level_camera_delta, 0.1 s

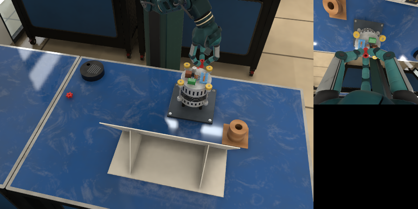R 154 706 767, -1 100 0, -83 0 56, 10, tips 0 -14 152, 12 7 152, -11 6 152. Base. Camera 981, -1 78 63, 100 1 0

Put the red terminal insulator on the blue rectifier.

R517517504501496499490t500510495i487491492m512493493 B500500500
